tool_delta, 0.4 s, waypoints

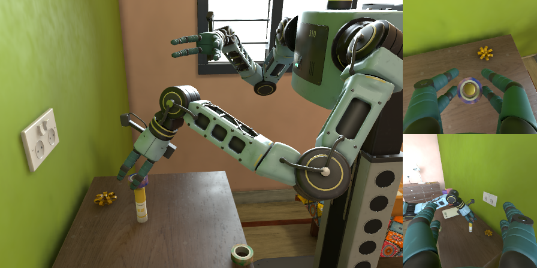R -18 123 913, -43 7 -90, -90 0 43, 112, tips 19 -66 131, 19 66 131, -19 66 131, -19 -66 131. L -165 372 641, -55 83 9, 17 0 99, 38, tips 19 27 131, 19 -27 131, -19 -29 131, -19 29 131. Camera 504, 0 39 92, 100 1 0

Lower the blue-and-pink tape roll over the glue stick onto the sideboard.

R500500499500500500500 L493501508500500500501t500500500i500499500m500515497r500484497
